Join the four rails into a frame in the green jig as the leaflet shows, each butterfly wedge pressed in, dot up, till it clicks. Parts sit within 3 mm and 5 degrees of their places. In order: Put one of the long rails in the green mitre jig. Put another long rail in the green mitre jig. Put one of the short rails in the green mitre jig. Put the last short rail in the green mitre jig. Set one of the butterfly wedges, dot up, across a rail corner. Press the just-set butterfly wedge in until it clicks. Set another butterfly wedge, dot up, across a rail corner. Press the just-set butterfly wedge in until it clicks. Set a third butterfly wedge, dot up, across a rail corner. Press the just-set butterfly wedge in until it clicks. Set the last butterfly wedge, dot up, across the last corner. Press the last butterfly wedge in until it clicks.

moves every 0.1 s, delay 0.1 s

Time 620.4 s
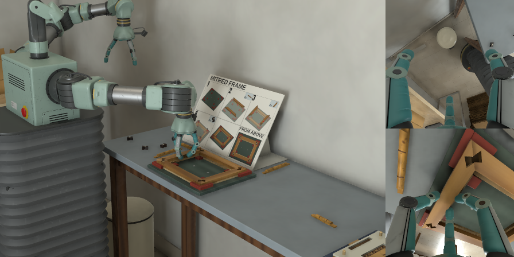C519 R492695746499600503560503420032t500470647i516510646m480511645e486621675 L425631871500600500561500421142t500582647i571459647m429459647e356587873

R500503499
hold
hold
R499499500t500507498i500496499m500498499
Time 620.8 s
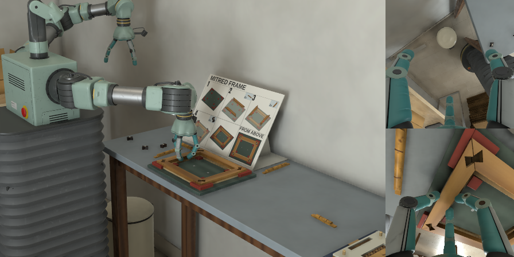C519 R492696746499600503560503420032t500470647i516510646m480511645e486622675 L425631871500600500561500421142t500582647i571459647m429459647e355587873

R499498500t500502500i500499500m500499500
Rt500499500i501500500m499500500
R499496500t500498500i502501500m498501500
R498487501t500497499i504501500m497501500
R496478505500502500500t500503499i501499500m502499501e501486505
R488476522499511500500t500502499i501499500m502499501e507487524
R480480540499523500500t500501500i501500500
